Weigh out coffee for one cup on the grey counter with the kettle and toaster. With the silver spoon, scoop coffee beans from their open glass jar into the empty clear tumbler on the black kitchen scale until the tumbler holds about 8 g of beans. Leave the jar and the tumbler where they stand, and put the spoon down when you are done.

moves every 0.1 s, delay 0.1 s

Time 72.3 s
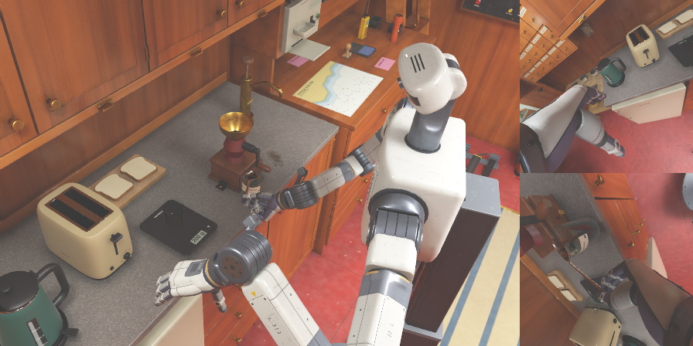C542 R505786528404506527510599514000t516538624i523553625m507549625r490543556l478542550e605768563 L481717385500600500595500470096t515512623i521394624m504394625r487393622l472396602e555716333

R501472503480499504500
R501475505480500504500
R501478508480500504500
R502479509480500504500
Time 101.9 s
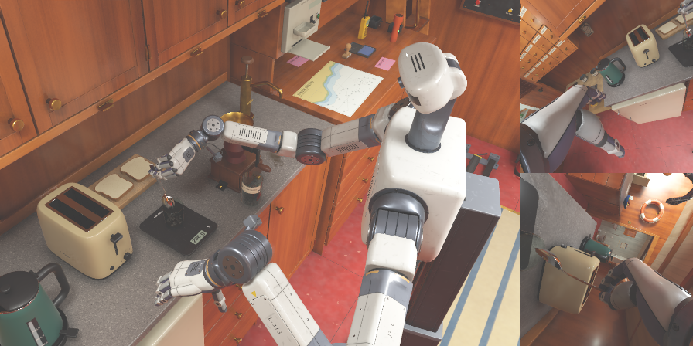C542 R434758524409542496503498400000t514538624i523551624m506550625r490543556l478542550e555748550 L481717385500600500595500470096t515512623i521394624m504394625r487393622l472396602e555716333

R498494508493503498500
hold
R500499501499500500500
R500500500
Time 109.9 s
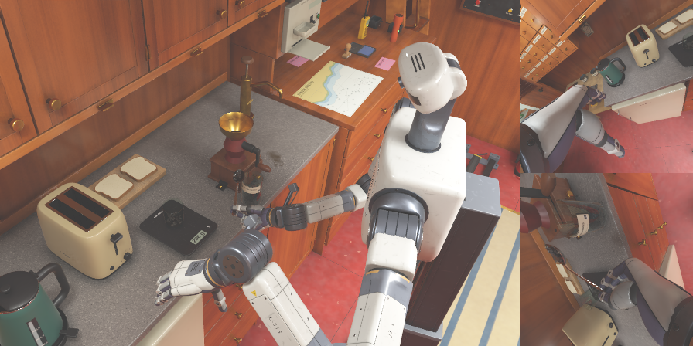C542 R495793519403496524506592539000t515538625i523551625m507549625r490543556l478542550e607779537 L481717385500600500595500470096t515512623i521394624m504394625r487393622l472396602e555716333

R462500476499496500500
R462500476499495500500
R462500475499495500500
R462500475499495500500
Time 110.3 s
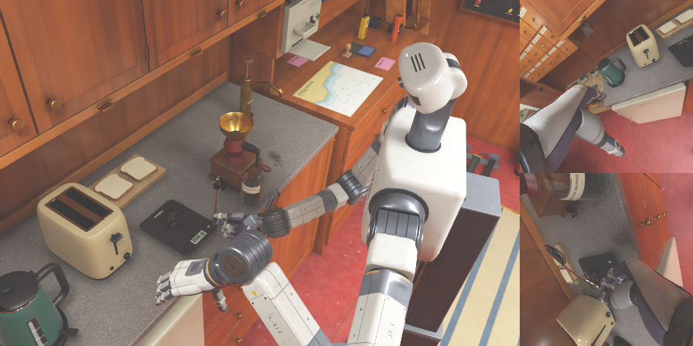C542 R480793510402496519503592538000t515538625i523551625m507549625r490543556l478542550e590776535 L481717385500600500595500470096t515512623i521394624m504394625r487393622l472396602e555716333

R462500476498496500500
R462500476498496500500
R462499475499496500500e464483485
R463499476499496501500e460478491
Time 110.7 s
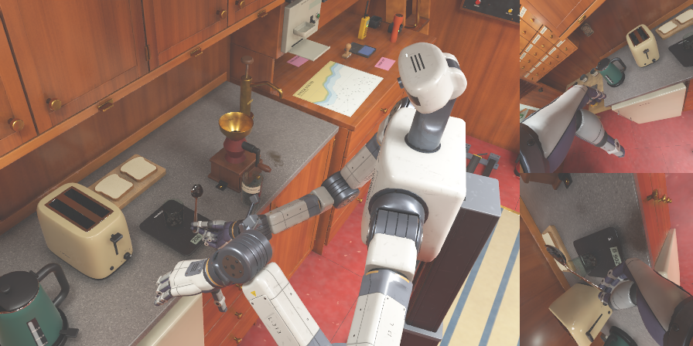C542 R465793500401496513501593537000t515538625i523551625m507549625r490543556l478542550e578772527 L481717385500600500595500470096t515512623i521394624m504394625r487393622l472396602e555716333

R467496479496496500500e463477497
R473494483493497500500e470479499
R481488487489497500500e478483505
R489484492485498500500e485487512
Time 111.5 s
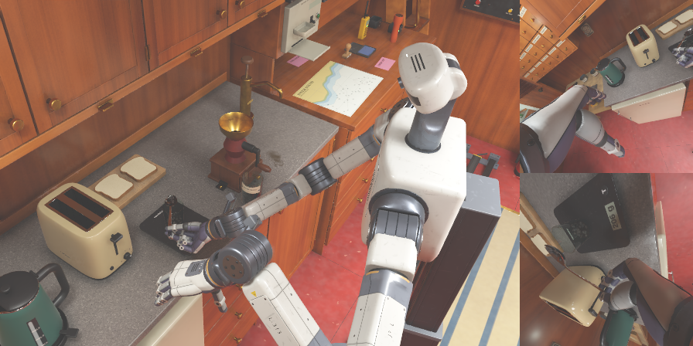C542 R450785489400498509499599511000t515538625i523551625m507549625r490543556l478542550e560760529 L481717385500600500595500470096t515512623i521394624m504394625r487393622l472396602e555716333

R498480506479500498500
R498480507480500498500
R497482509480501497500
R496483510480501496500
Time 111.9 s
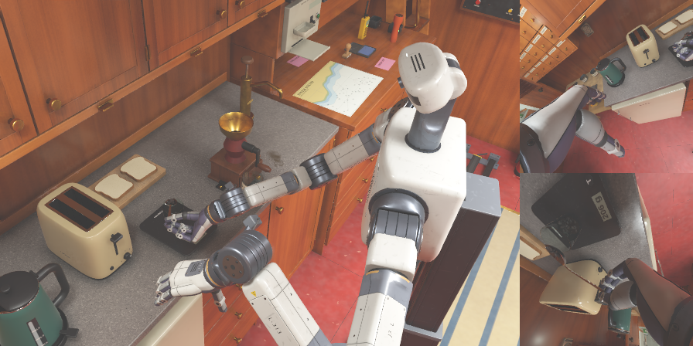C542 R449778491400503509501598483000t515538625i523551625m507549625r490543556l478542550e561760535 L481717385500600500595500470096t515512623i521394624m504394625r487393622l472396602e555716333

R494483511480502496500
R494484511480502495500i498491496m499496498
R494485512480502495500
R494486514480502495500
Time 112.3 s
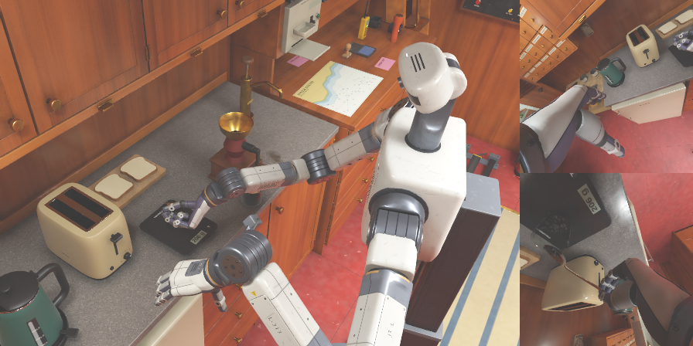C542 R447772495401511509506590457000t515538625i523551625m507550625r490543556l478542550e561759538 L481717385500600500595500470096t515512623i521394624m504394625r487393622l472396602e555716333

R493487516480503495500
R492488517480503495500e495490515
R491490517481503495500e495489516
R491490518481503495500e495488518
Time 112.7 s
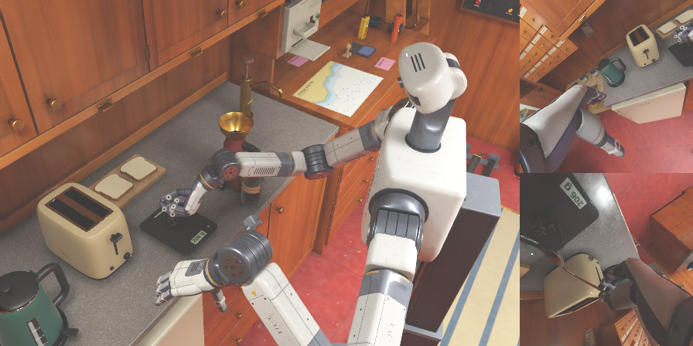C542 R445767501402520508510575435000t515538625i524551625m506550625r490543556l478542550e559756542 L481717385500600500595500470096t515512623i521394624m504394625r487393622l472396602e555716333

R491491518480504495500e496488516
R491491519480504495500e496490514
R491492519480504495500
R491492519480504495500
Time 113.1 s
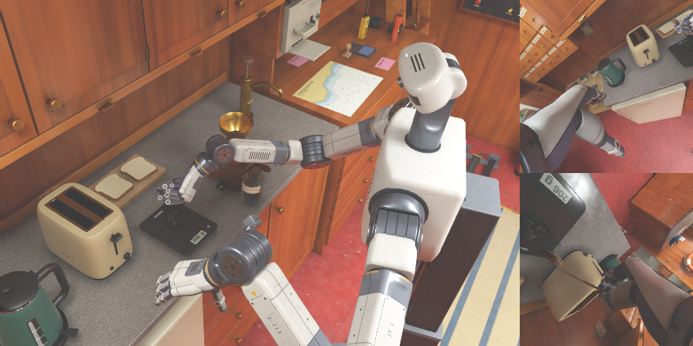C542 R441764507404529507511555417000t515538625i524551624m506550625r490543556l478542550e558752549 L481717385500600500595500470096t515512623i521394624m504394625r487393622l472396602e555716333

R491492520480504495500
R492493520480504496500
R492495520480504496500
R493495520481505496500
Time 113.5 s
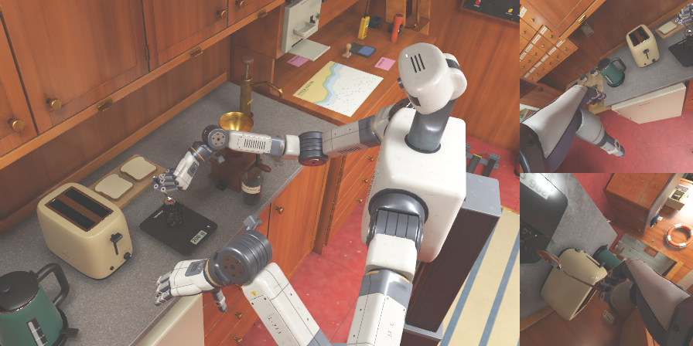C542 R438761515407536503509530405000t515538625i524550624m506550626r490543556l478542550e557750550 L481717385500600500595500470096t515512623i521394624m504394625r487393622l472396602e555716333

R493494521481505496500
R494493521481506496500
R494492519483505496500t502513496m500494497
R495491515485505497500
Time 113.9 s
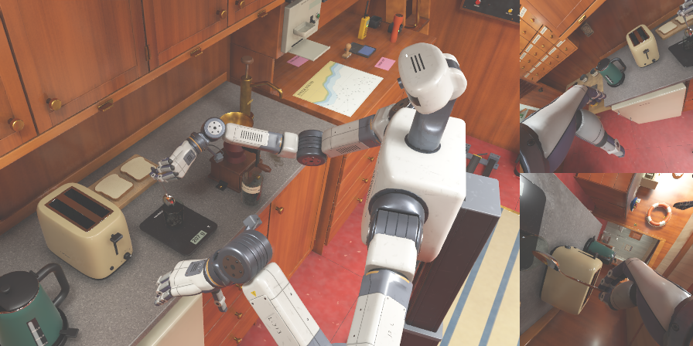C542 R435759523409542499503504400000t514538625i524550624m506550626r490543556l478542550e556749550 L481717385500600500595500470096t515512623i521394624m504394625r487393622l472396602e555716333

R496492511489503498500
R498495507493502499500
R499497504496501499500
hold
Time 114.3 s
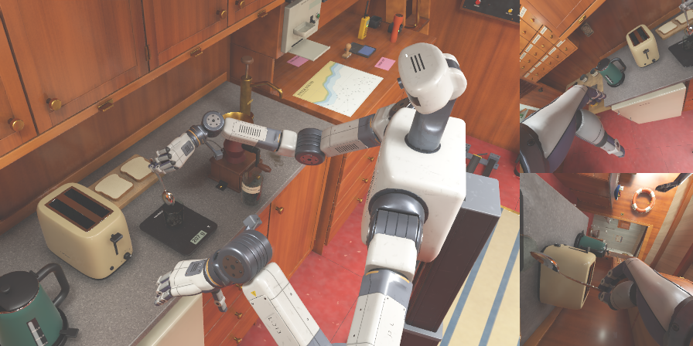C542 R434756527411544496499488401000t515538625i524550624m507550626r490543556l478542550e555748550 L481717385500600500595500470096t515512623i521394624m504394625r487393622l472396602e555716333

hold
hold
R508489494506499504500
R517479490512498508500e515508514
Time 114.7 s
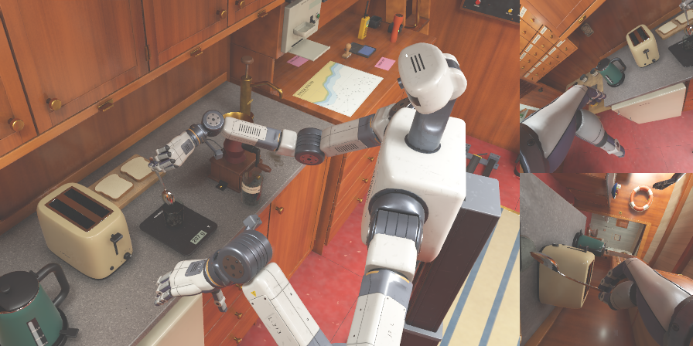C542 R434756528411545496498486401000t515538625i524550624m507550626r490543556l478542550e555748550 L481717385500600500595500470096t515512623i521394624m504394625r487393622l472396602e555716333

R529476492514498510500e525512521
R537482500512499509500
R545491509509501507500
R550496516507502506500
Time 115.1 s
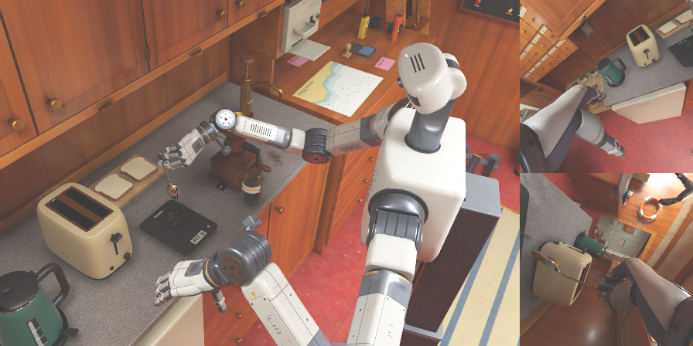C542 R443748526406535500500502400000t515538625i524550624m507550626r490543556l478542550e563752556 L481717385500600500595500470096t515512623i521394624m504394625r487393622l472396602e555716333

R554501521506503505500
R556501522506503505500
R557502522506504505500
R557502523506504505500
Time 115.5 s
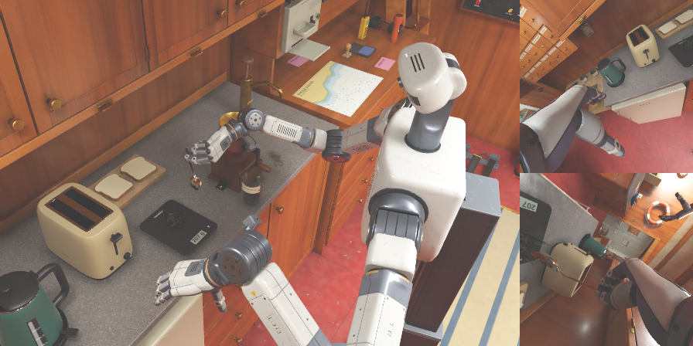C542 R462748533404528507496511401000t515538625i524550624m507550626r490543556l478542550e582759566 L481717385500600500595500470096t515512623i521394624m504394625r487393622l472396602e555716333

R557503523506504505500e563504518
R556502522506504505500e564500515
R557503523506504505500e567495514
R555503522506504505500e568489513
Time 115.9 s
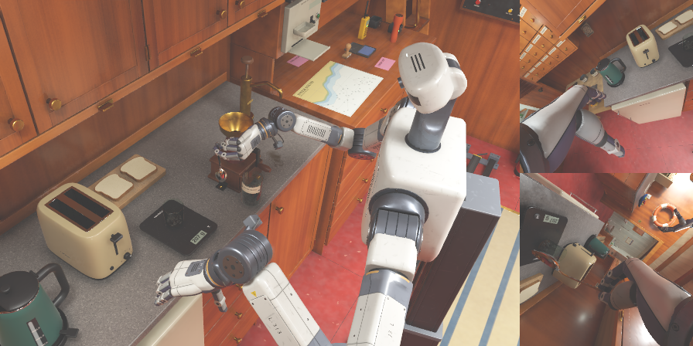C542 R484748542403521514490518402000t515538625i524550624m507550626r490543556l478542550e606761574 L481717385500600500595500470096t515512623i521394624m504394625r487393622l472396602e555716333

R550507519506503505500t502514495i498494497e564486509
R543512515506503504500e557485504
R532521510505502502500e545489498
R522529506503502502500e534494494
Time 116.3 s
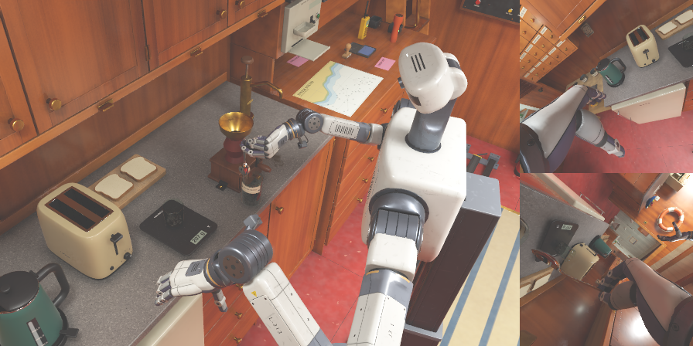C542 R504750549403513519484525404000t515538625i523550624m507550626r490543556l478542550e630756577 L481717385500600500595500470096t515512623i521394624m504394625r487393622l472396602e555716333

R511536503e521499493
R504541502498501501500e513502493
R501539502495500501500e506504492
R500536503494500501500
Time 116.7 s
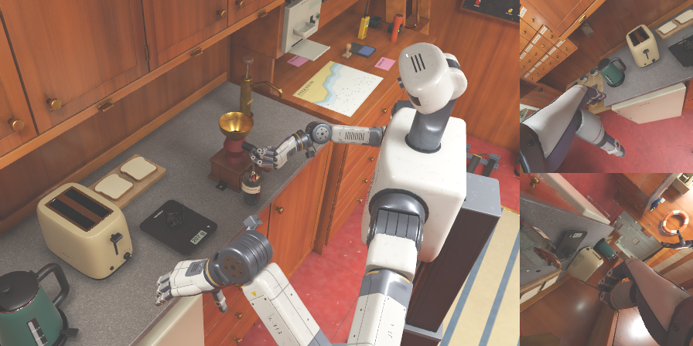C542 R510763551403511521482526405000t515538624i523551624m507550626r490543556l478542550e640755575 L481717385500600500595500470096t515512623i521394624m504394625r487393622l472396602e555716333

R501531503495500500500
R500526502m498493496
R501522501
R501519503501500500500
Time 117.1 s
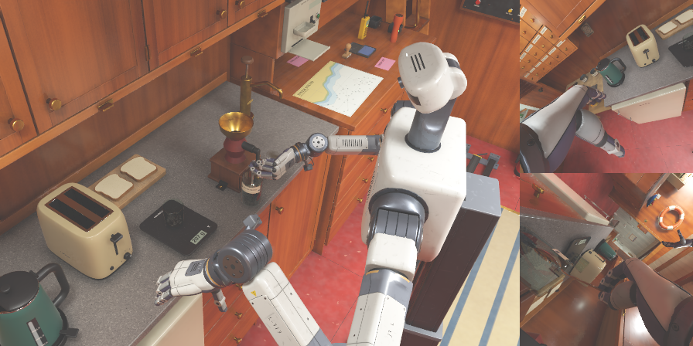C542 R510775552403512521482520404000t515538624i523551624m507550626r490543556l478542550e642758571 L481717385500600500595500470096t515512623i521394624m504394625r487393622l472396602e555716333

R502514506502500500500
R502510508504500499500
R502506509507500498500
R502505507511500498500
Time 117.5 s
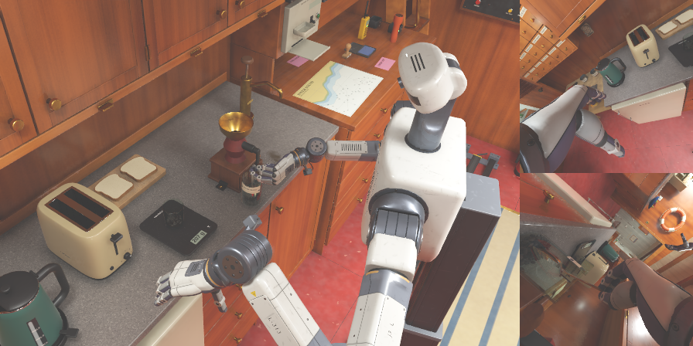C542 R511781554403511521482522404000t515538624i523551624m505550625r490543556l478542550e642760567 L481717385500600500595500470096t515512623i521394624m504394625r487393622l472396602e555716333

R501504503514500497500e498482523
R500504497516500497500e496484522
R499504493517500497500
R499505489517500497500
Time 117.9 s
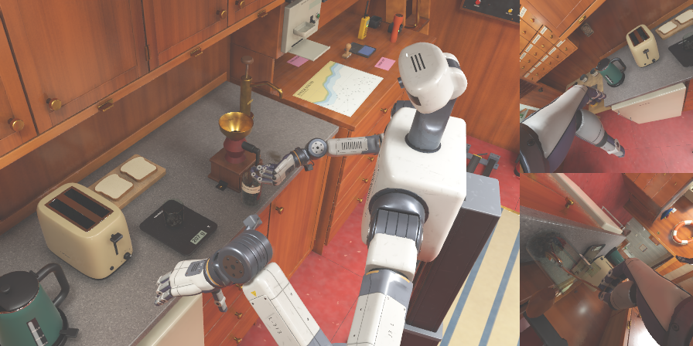C542 R511783555403511523483539409000t515538624i523551624m505550625r490543556l478542550e641755574 L481717385500600500595500470096t515512623i521394624m504394625r487393622l472396602e555716333

R499505487517500497500
R498505487516500497500
R498504486516500497500
R497502486516500497500
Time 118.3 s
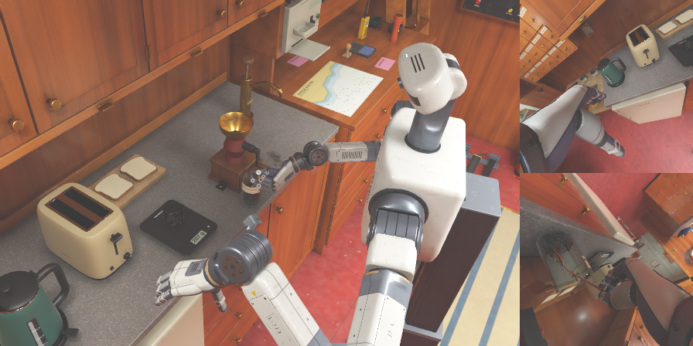C542 R511785551403509525485558420000t515538624i523551624m505549625r490543556l478542550e640761568 L481717385500600500595500470096t515512623i521394624m504394625r487393622l472396602e555716333

R498500485516500497500e494519472
R497498484516500497500e492518472
R498497483517500497500e491517473
R497496483518500497500e489515475
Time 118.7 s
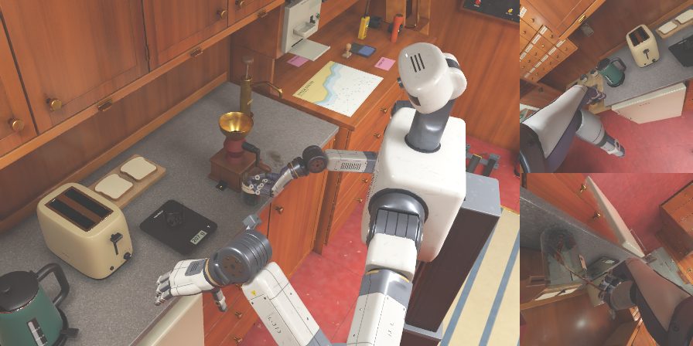C542 R510785545404507526488574434000t516538624i524551624m505549625r490543556l478542550e638768558 L481717385500600500595500470096t515512623i521394624m504394625r487393622l472396602e555716333

R497497482519500496500e489514474
R497499482520500496500t500513495i498491496e488513474
R497502482521500496500
R497505483521500496500
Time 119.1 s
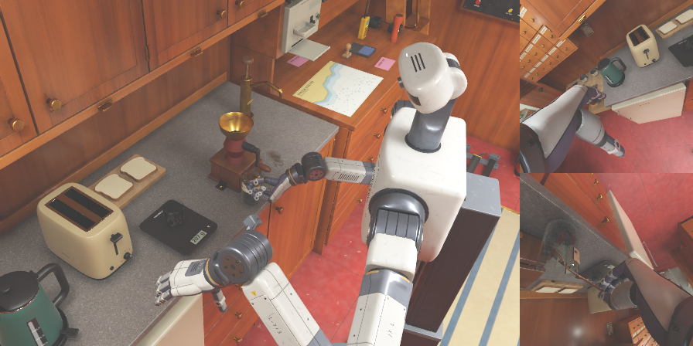C542 R509784539404505528491588454000t515538624i524551624m505549625r490543556l478542550e634773548 L481717385500600500595500470096t515512623i521394624m504394625r487393622l472396602e555716333

R498506485521500496500
R498507486520500497500
R498508488520500497500e494507478
R498509489521500496500
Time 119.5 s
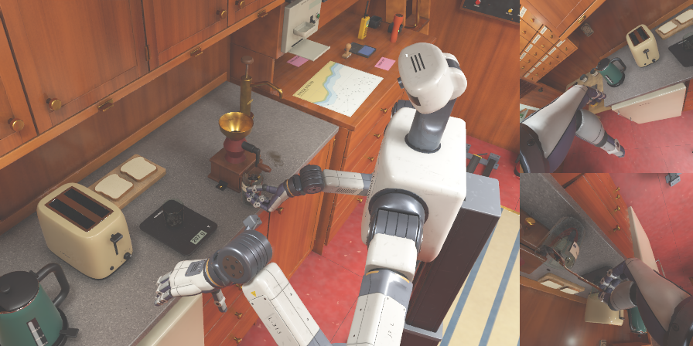C542 R508786533404502528496598480000t515538624i524551624m505549625r490543556l478542550e630777540 L481717385500600500595500470096t515512623i521394624m504394625r487393622l472396602e555716333

R499509490521501496500
R499508491521501496500
R499509493521500496500
R499508495520500496500e492501499
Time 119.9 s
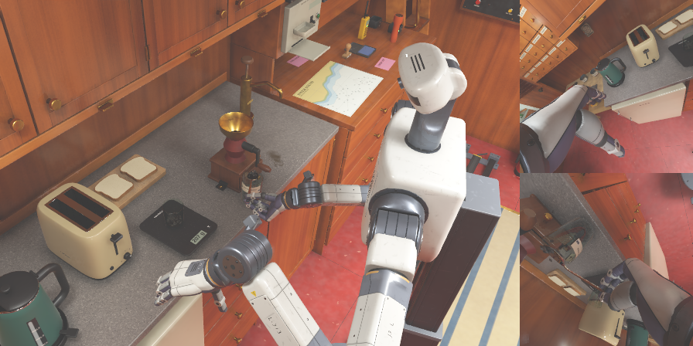C542 R507789529404498529501600507000t515538624i524551624m505549625r490543556l478542550e628779533 L481717385500600500595500470096t515512623i521394624m504394625r487393622l472396602e555716333

R500508497518500497500e490500507
R500506498516500498500t500514495m500495497e491499508
R500505499512500498500e494500504
R500502500508500498500e497500500
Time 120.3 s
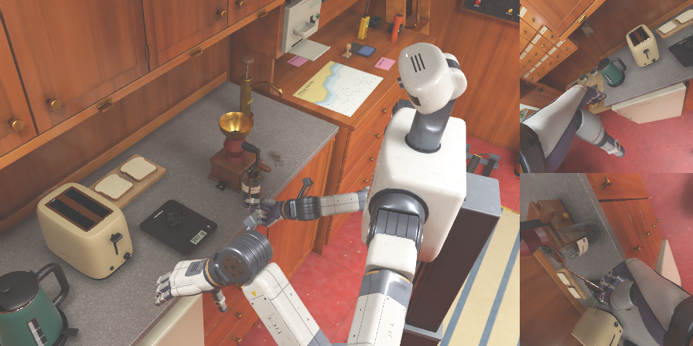C542 R507792527404495528505595531000t515538624i524551624m505549625r490543556l478542550e624779534 L481717385500600500595500470096t515512623i521394624m504394625r487393622l472396602e555716333

R500501500
hold
hold
hold
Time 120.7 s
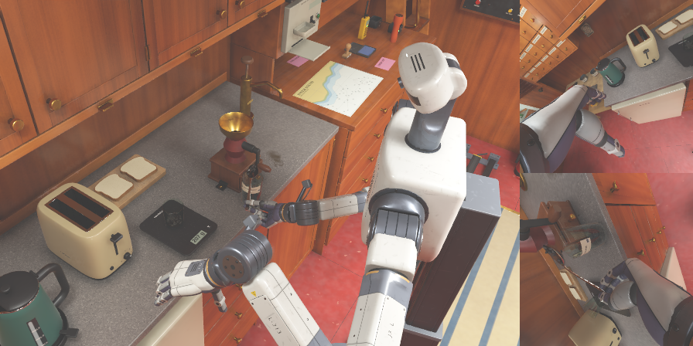C542 R507792527404495528506592538000t515538624i524551624m505549625r490543556l478542550e624779534 L481717385500600500595500470096t515512623i521394624m504394625r487393622l472396602e555716333

hold
hold
hold
hold
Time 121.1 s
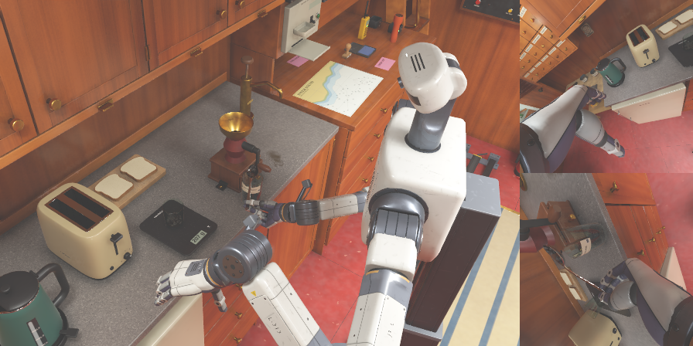C542 R507792527404495528506592538000t515538624i524551624m505549625r490543556l478542550e624779534 L481717385500600500595500470096t515512623i521394624m504394625r487393622l472396602e555716333

R486500491500498500500e485502498
R471500482500497501500e466502503
R461500476499496501500e452499508
R460501475499496500500t499514496m500496498e448495512
